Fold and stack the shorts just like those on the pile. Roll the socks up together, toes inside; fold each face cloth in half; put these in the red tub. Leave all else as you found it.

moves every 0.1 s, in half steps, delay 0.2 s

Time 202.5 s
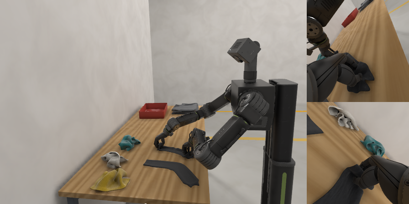C512 R502658618497600501402497521005t514534603i517550604m504553604r489550602l476551592e593605646 L549658584498600503543504410003t513463601i517447605m503446605r490450602l477449592e553612486

Ri500496499m500498500 Lt501497499
Rr500499500
Rt500508497m500498499r500499500
Ri500496499m500498499r500498500l500499500 Li500506499r500501500
hold
Ll500501500
Lm500502500
hold
R501500499 L500504497t500496499r500501500
R503494497 L500498497i500506498
R505484493 L497488497l500501500
R508472488 L494476497i500507498m500502499r500501500
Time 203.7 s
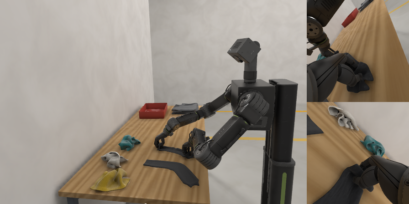C512 R502658617497600501402497521004t514534603i517550604m504551604r489548602l476549592e593605646 L549658584499600503543504410002t513462602i517448605m503449604r490452602l477450592e553612486

R511462479 L493464495
R513458469 L490458493
R514462460500502500500 L489462483500502500500t501495498
R512472448500504500500m500498500 L487472468500504500500m500502500
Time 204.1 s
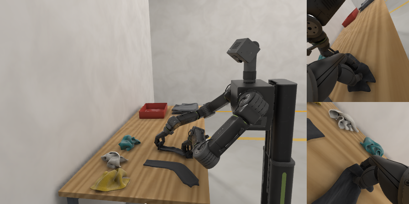C512 R503653615497600501402497521003t514535602i517550604m504551604r489547602l476549592e593604647 L548654584499600503543503410001t513463602i517449605m503449604r490452602l477451592e552611486

R511482441 L485482454499506499500
R510488440500506500500 L484488444
R507492442t500508497 L484492438500506500500r500501500l500501500
R504494445500506500500l500499500 L486494437
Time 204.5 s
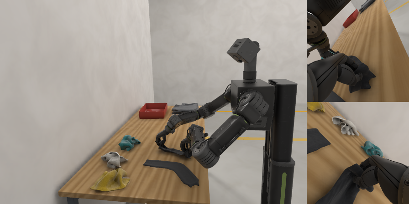C512 R504650607497600501403497523003t513535602i517550605m504551605r489547602l476549592e592605644 L545650578499600502541502409001t513463602i517449605m503449605r490452602l477451592e550608480

R504496448 L487496436500504500500
R501496450500504500500 L486496434500504500500
R501498450500504500500e476504471 L487496436500504500500e503468438
R499498452e476504471 L486496434500504500500
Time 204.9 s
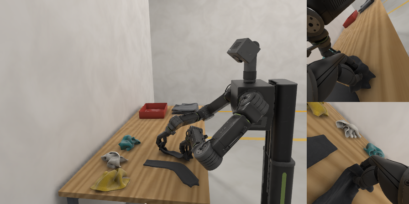C512 R505649599497600501404497526003t513535602i517550605m504551605r489547602l476549592e589607640 L543649568499600503539503408001t513463602i517449605m503449605r490453602l477452592e551604470

R499498452500504500500 L487498436500504500500
R501496453500504500500 L486498434500504500500
R499496452 L487498436
R499496452500504500500 L484498436499504501500
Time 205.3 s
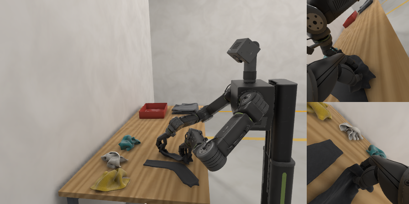C512 R504649591497600501404497528003t513535602i517550605m504551605r489547602l476548592e586608635 L540649558499600503537503407001t513463602i517449605m503449605r490453602l477452592e552599460

R498498450500504500500 L486498437
R498498448500504500500e467486470 L486498437499504499500
R498500445500504500500e456466478 L487498436499504499500
R497500443500504500500e447452481 L486500434500506500500
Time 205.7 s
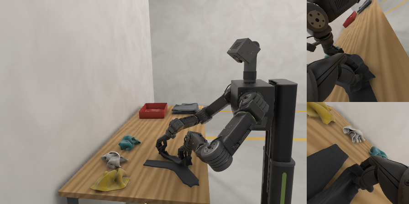C512 R504649583497600501405497530003t513535602i517550605m504551605r489547602l476548592e582609630 L538649548499600502535503406001t513463602i517449605m503449605r490453602l477452592e555594451

R495504442500504500500e446454474 L486502437500506500500
R494506440500504500500e449462465 L486506437500506500500
R493510439500504500500e457472456 L485510440500506500500
R493514439500504500500e465486448 L485514440500506500500
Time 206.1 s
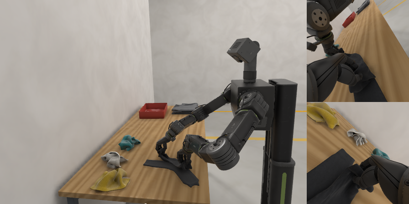C512 R503650574497600501405497532003t513535602i517550605m504551605r489547602l476548592e574602626 L535649538499600503532503405001t513463602i517449605m503449605r490453602l477452592e558588444

R494518443500504500500e472492447 L488520446500506500500
R495524453e476490454 L492524453
R494524464e482490462 L493526463
R497522476e487494471 L495524474
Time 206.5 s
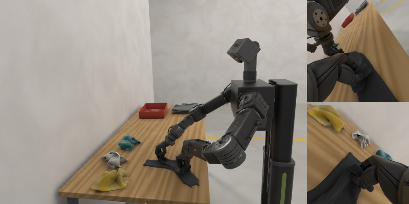C512 R502652565497600502406497534003t513535602i517550605m504551605r489547602l476548592e569600618 L533652529499600503529503404001t513463602i517449605m503449605r490453602l477452592e562585439

R498516486 L499518484
R500510492
hold
hold
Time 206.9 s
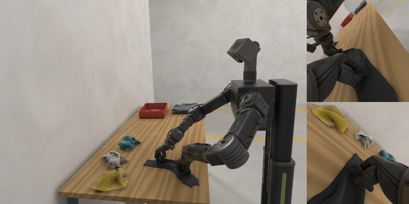C512 R501656561497600502406497535003t513535602i517550605m504551605r489547602l476548592e568600615 L532655525499600503529503404001t513463602i517449605m503449605r490453602l477452592e563584438

hold
L501500501
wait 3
R503500503
L503500503
hold
R503498503
hold
L501498501
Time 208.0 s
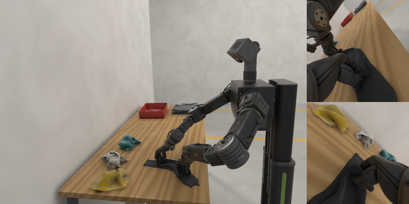C512 R501656561497600502406497534003t513535602i517550605m504551605r489547602l476548592e568600614 L532656525499600503529503404001t513463602i517449605m503450605r490453602l477452592e563584438

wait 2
R501500501 L500502503
R501502501 L499504501
R503502500t501507498 L497504503t500496499i500505499
R503502500 L497504500
R501502501t500503499i500497499m500499500r500501500l500502500 Lt500499500i500503499m500501500r500499500l499498500
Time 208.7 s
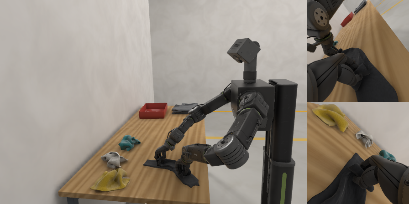C512 R501656562497600502406497535003t513535603i517550605m504551605r489547602l476548592e568600614 L532656526499600503529503404001t513463602i517450605m503450605r490453602l477452592e563585438

R497502503t500496501i500501500m500501500r500504500l500505500 L500502497t500506501i500499500m500499500r500495500l499495500
R496500504t499488502i500505501m500504501r500508500l500508500 L503502497t500511502i500496500m500496501r500492500l500492500
R493500504t499490502i500503501m500502501r500505500l500505500 L503502494i500497501m500497501r500495500l500495500
R493498504t500487501i500508501m500506500r500508500l500508500 Lt500512501i500494500m500494500r500494500l500494500
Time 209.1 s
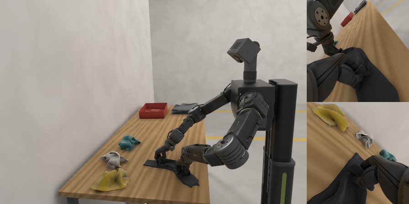C512 R500657562497600502406497535008t513532604i517551605m504552605r489551602l476553592e568600614 L531656525499600503529503404007t513468603i517449605m503449605r490449602l477447592e563584438

R493498504t500496500i500501500m500501500r500502500l501502500 L503500494t500505500m500496500r500498500l500498500
R494498505t500492500i500506500m500506500r500506500l501506500 L506500495t500505500i500492500m500493500r500495500l500495500
R494500505t500497500i500501500m500501500r500501500l500501500 L506500495r500497500l500497500
R494500505t500493500i500506500m500507500r500506500l500506500 L506500495t500504500i500492500m500493500r500495500l500495500
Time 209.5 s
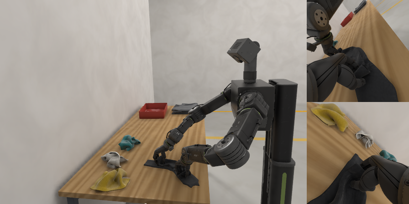C512 R499657562497600502406497534022t513522605i517556606m504556605r489557602l477559592e568600614 L532657524499600503529503404022t513478604i518444605m503443605r490444602l477442592e563584437

R496500504t500499500i500501500m500501500r500501500l500501500 L503500494i500493500m501494500
R494498503t500494500i500506500m500506500r500506500l500506500 L503500494t500504500i500492500m501493500r500495500l500496500
R494498503t500498500i500502500m500501500r500502500l500502500 L504500496t500504500i500493500m501494500r500496500l500496500
R493498504t500492500i500507500m500507500r500507500l500507500 L504500496t500504500i500494500m500495500r500496500l500496500
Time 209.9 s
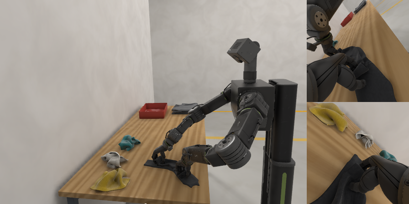C512 R498657563497600502406497535031t513517605i517561606m504561606r489561603l477563592e567600614 L532657523499600503529503404033t513481604i518436605m504436605r490439602l477437592e564584437

R494500505t500496500i500501500m500501500r500501500l500501500 L504500496t500505500i500494500m500495500r500496500l500496500
R494500505t501491500i500506500m500506500r500506500l500506500 L503500494i500495501l500497500
R494500505t501495500i500501500m500502500r500502500l500501499 L503500494t500505500i500495501m500496500r500496500l500496500
R494498505t501490499i500507500m500507500r500507500l500507499 L503500494m499497500
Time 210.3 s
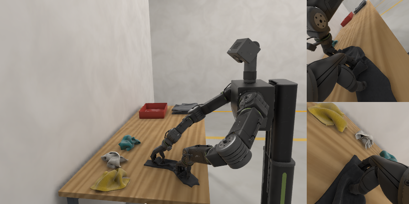C512 R496657563497600502406497534042t512511605i517565606m504565606r489566603l477568592e567599613 L532657522499600503529503404044t513486604i518430605m504430605r490434602l477433592e564583436

R494498505t500495499i500502500m500503500r500502500l500502500 L504500496t500504500i500496500m499496500r500496500l500496500
R493498504t500491499i500508500m500507500r500507500l500505500 L504500496t500503500m499500500
R493500504i500504499r500504500l501501500 L504500496t500504500i500496499m500500501r500496500
R493500504t500489499i500509499m500509499r500509499l501506498 L503500494l500498500
